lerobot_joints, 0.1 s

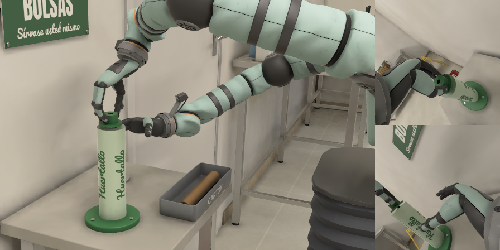R joints 72 28 -84 56 -128 -36 -47, 615 63 157, -18 98 1, 98 18 -1, 76, tips 12 -5 105, 18 83 105, 4 84 105. L joints 109 43 -99 79 124 -122 172, 588 193 237, 0 0 -100, -26 -97 0, 24, tips 13 -23 104, 18 -59 105, 3 -59 105. Torso joints 229. Base. Camera 74 1046 519, 36 -89 -29, -92 -38 2
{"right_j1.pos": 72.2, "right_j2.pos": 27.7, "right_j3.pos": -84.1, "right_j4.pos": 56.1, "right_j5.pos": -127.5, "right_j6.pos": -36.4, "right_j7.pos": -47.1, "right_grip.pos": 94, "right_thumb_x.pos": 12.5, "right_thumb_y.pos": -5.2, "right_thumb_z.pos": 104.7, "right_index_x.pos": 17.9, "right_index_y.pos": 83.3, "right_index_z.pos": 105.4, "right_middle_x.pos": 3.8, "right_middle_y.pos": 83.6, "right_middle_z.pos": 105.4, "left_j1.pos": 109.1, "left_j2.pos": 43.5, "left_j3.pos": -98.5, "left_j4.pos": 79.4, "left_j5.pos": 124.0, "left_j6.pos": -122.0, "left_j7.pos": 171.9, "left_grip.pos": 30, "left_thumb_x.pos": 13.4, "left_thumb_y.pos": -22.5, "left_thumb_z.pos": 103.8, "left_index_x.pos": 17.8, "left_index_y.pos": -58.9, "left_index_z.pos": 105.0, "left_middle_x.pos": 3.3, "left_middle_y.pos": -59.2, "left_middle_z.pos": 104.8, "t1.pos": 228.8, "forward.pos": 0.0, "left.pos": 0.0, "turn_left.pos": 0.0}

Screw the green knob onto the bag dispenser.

{"right_j1.pos": 72.2, "right_j2.pos": 27.7, "right_j3.pos": -84.1, "right_j4.pos": 56.2, "right_j5.pos": -127.5, "right_j6.pos": -36.3, "right_j7.pos": -47.2, "right_grip.pos": 95, "right_thumb_x.pos": 12.6, "right_thumb_y.pos": -6.0, "right_thumb_z.pos": 104.5, "right_index_x.pos": 17.8, "right_index_y.pos": 83.3, "right_index_z.pos": 105.4, "right_middle_x.pos": 3.8, "right_middle_y.pos": 83.8, "right_middle_z.pos": 105.4, "left_j1.pos": 104.0, "left_j2.pos": 50.6, "left_j3.pos": -90.5, "left_j4.pos": 90.8, "left_j5.pos": 107.5, "left_j6.pos": -114.3, "left_j7.pos": 152.4, "left_grip.pos": 11, "left_thumb_x.pos": 14.4, "left_thumb_y.pos": -36.8, "left_thumb_z.pos": 99.9, "left_index_x.pos": 16.9, "left_index_y.pos": -47.1, "left_index_z.pos": 102.2, "left_middle_x.pos": 3.6, "left_middle_y.pos": -52.4, "left_middle_z.pos": 102.8, "t1.pos": 228.8, "forward.pos": 0.0, "left.pos": -0.1, "turn_left.pos": 0.0}
